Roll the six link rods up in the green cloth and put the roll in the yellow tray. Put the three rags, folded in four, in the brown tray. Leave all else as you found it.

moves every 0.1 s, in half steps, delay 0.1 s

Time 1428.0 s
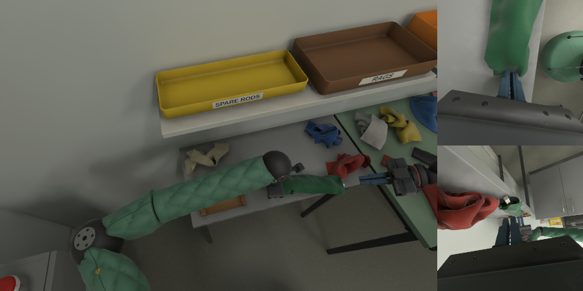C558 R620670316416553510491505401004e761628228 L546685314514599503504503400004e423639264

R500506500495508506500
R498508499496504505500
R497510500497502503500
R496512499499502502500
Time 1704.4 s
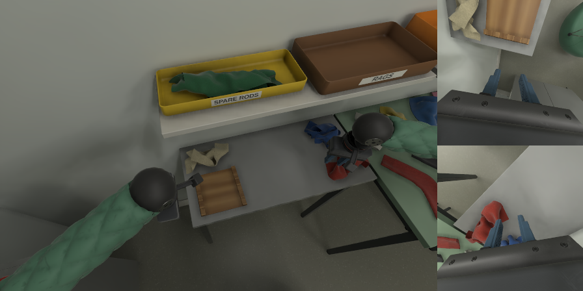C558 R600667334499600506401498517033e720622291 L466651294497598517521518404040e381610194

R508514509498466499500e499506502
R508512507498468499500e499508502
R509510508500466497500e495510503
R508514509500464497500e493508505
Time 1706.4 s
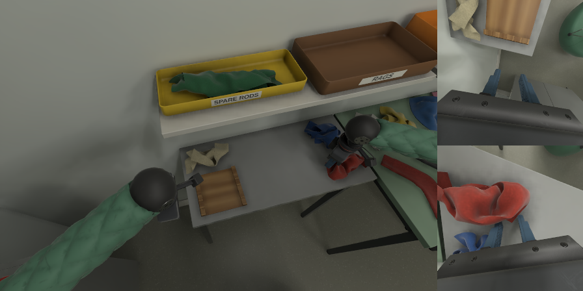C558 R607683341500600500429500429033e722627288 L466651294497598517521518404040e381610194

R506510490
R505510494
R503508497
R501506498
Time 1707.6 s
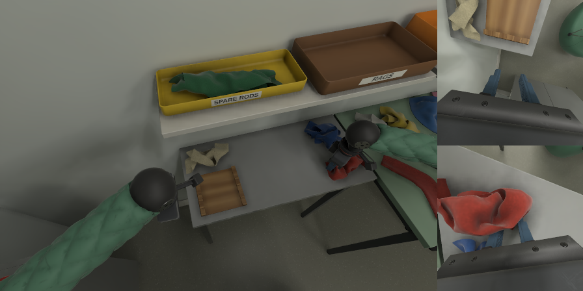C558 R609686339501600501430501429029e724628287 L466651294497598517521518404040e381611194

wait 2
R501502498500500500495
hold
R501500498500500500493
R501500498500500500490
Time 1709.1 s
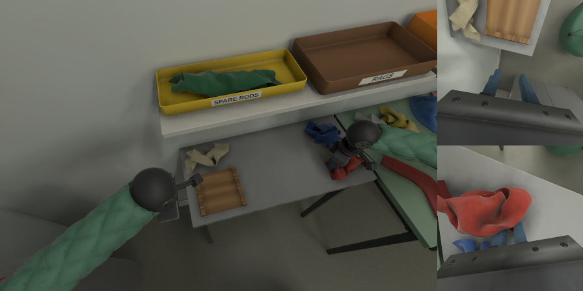C558 R609686339500600501430501429007e724628287 L466651294497598517521518404040e381610194

R501500498500502500505
hold
R501500498500500500500
hold
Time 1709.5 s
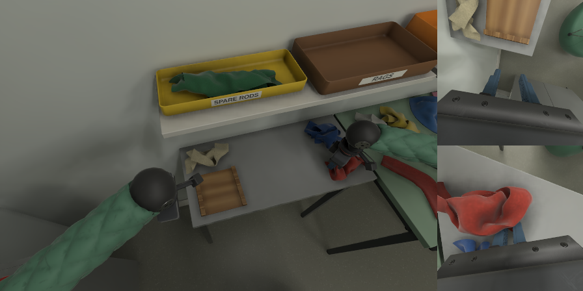C558 R609686339500600501429501429012e724628287 L466651294497598517521518404040e381610194

hold
R501500498500500500496
hold
hold
R500500497500500500503
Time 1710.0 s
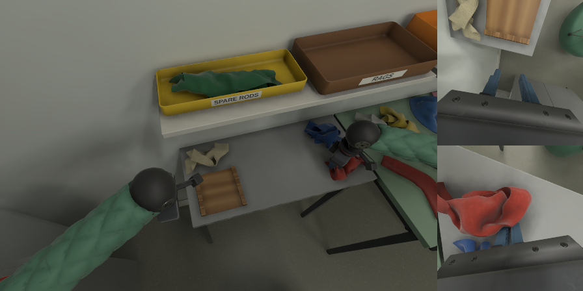C558 R609686339501600501430501429006e724628287 L466651294497598517521518404040e381610194

R500500497500500500495
hold
hold
hold
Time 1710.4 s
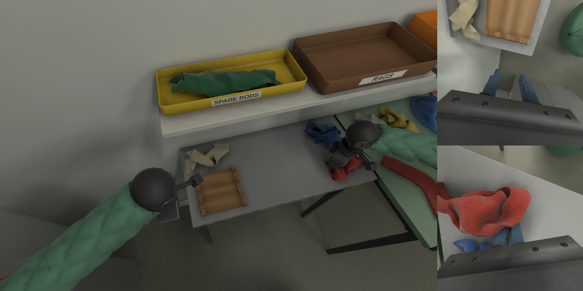C558 R609686339501600500430501429000e724628287 L466651294497598517521518404040e381610194

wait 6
R500496500500500500510
R500492500500500500507
R499488502
R499484502
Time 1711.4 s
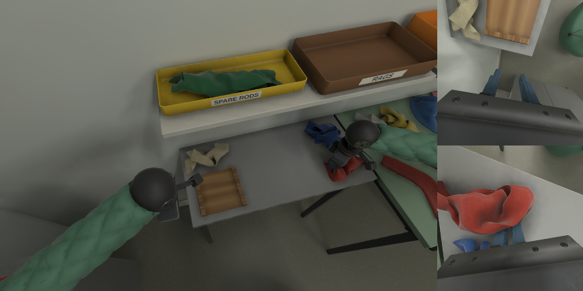C558 R609686339501600500430501429005e723628287 L466651294497598517521518404040e381611194

R499482502502506501506
R502482501502512501512
R503482503500520500500
R502480504500526500506e493492508
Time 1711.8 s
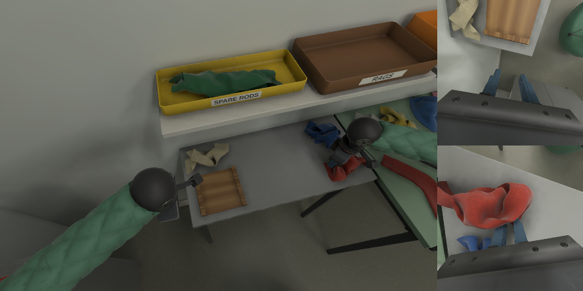C558 R609683340500600501426501433016e723627287 L466651294497598517521518404040e381610194

R502480504500532500500e493490508
R502478504500536500506
R502478504500538500500
R503480503500534500506
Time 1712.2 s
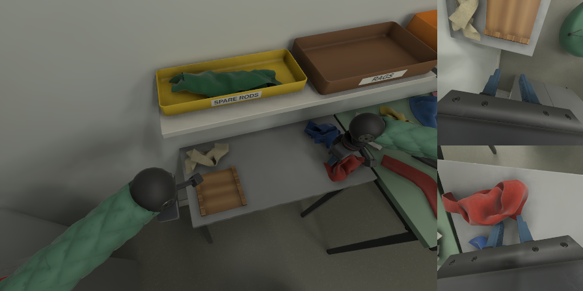C558 R609679341501600501412501452028e723625288 L466651294497598517521518404040e381610194

R503484503500528500500
R502488501500520500500
R500492500500512500500
hold
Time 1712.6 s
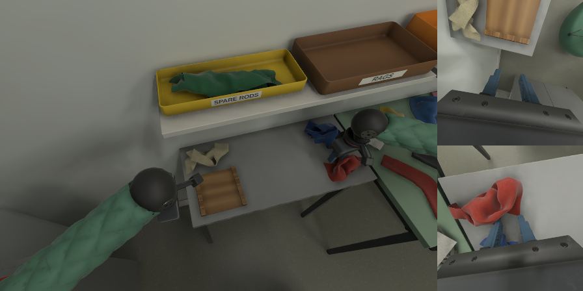C558 R609676342501600500405501469034e723624288 L466651294497598517521518404040e381610194

hold
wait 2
R500498500
hold
hold
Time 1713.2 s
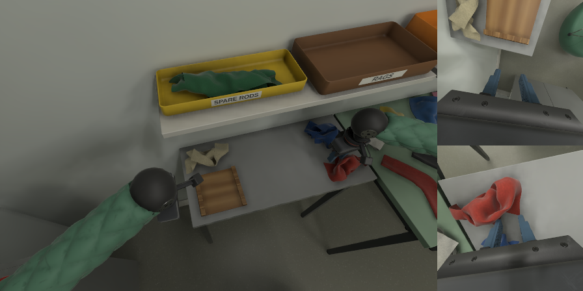C558 R609676342501600500405501470034e723624288 L466651294497598517521518404040e381610194

R501498498
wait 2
R500506497502504501500
R498514496502510501500
R500520494500514500500
R498520493500514500497
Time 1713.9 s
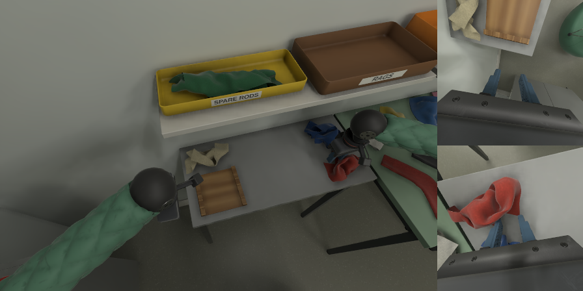C558 R608678342500600501403501475034e723626288 L466651294497598517521518404040e381610194

R498522493500512500500
R498520493500508500500
R501516493500504500500
R504514493
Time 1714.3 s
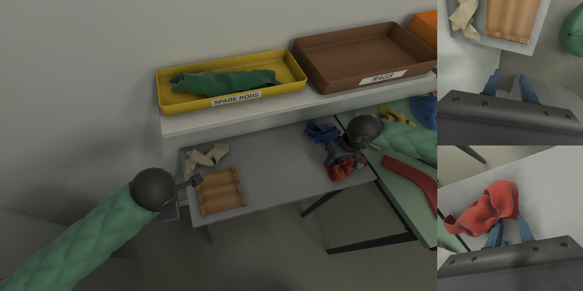C558 R608683341501600500402501482031e723627288 L466651294497598517521518404040e381610194

R505512494
R505510494
R502508494
R502506494
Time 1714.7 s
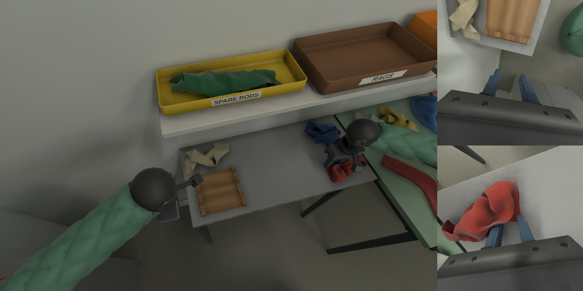C558 R609686340501600500402501482031e723628287 L466651294497598517521518404040e381610194

hold
R503506497
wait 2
R503504497499500502493
hold
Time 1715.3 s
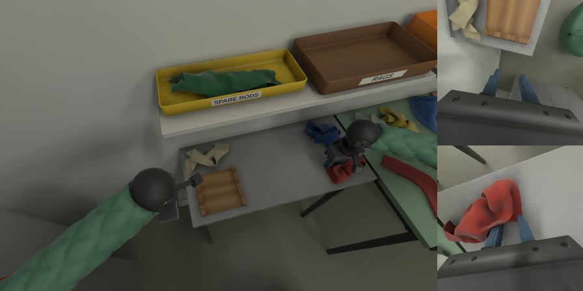C558 R609686339501600501402501482031e724629287 L466651294497598517521518404040e381610194

hold
R500504497
R500504497502500501497
hold
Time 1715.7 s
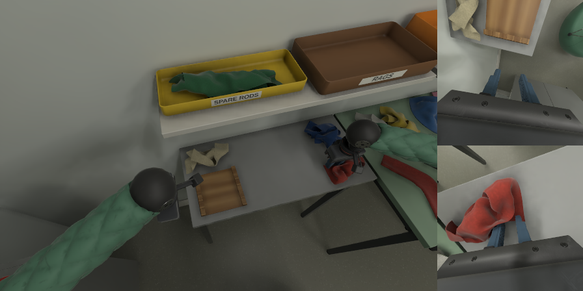C558 R609686339501600500402501482021e724629287 L466651294497598517521518404040e381610194

R500504497499500502495
R500504497499500502500
R498504499500500500495
hold
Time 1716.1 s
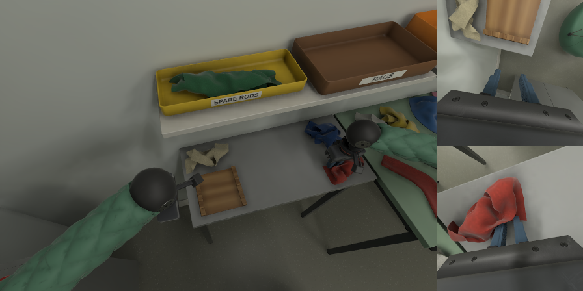C558 R609686339501600500402501482016e724629287 L466651294497598517521518404040e381610194

R500504497500500503497
hold
R501504498500500503493
R501504498500500500500
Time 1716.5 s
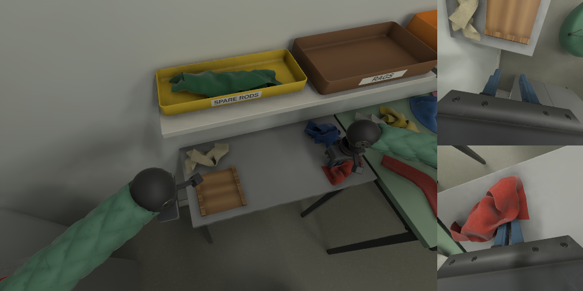C558 R609686339500600501402500482000e724629287 L466651294497598517521518404040e381610194

hold
hold
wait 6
R500498500500500500510
R499492502500500500507
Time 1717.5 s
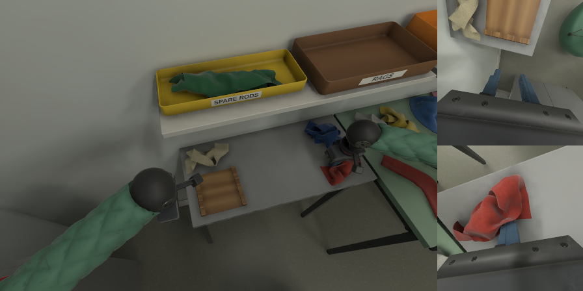C558 R609686339501600500402501482000e724629287 L466651294497598517521518404040e381610194

R499486504
R500480503502502501508e495490506
R500472500502506501500
R503466497500514500507
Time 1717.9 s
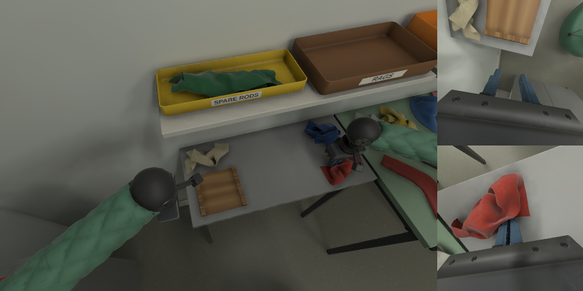C558 R609683340500600501401501483010e724626287 L466651294497598517521518404040e381610194

R504462498500524500500
R506460500500530500505
R507462498500534500500
R505470497500534500500
